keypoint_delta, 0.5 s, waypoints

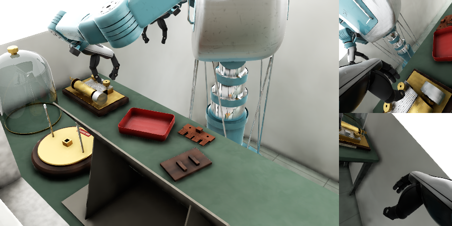R -66 523 1275, 0 100 0, -98 0 22, 55, tips 15 12 124, 21 82 126, 4 82 125. L -223 533 982, 0 100 -1, -85 -1 -53, 31, tips 15 -24 124, 24 -70 125, 6 -70 125. Base. Camera 617, -1 57 82, 100 1 0

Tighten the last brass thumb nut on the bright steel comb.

R500500500505500499496500501t500499500i500501500m500500500 L499499499544500473459500530t500500500i500500500m500500500 B500500500
